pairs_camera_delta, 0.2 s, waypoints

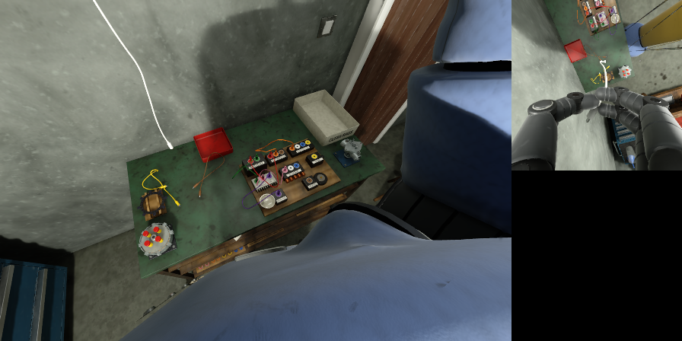R -350 -402 313, -1 52 85, 1 85 -52, 0, tips 0 -8 160, 15 7 156, -15 13 161. Base. Head -24 58. Camera 1743, 0 -53 -85

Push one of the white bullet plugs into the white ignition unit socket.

position x=+0 y=+0 z=+0 thumb thumb_x=+0 thumb_y=+11 thumb_z=-7 index index_x=+0 index_y=+0 index_z=+0 middle middle_x=+0 middle_y=-15 middle_z=-8 | base forward=+0 left=+0 turn_left=+0.0
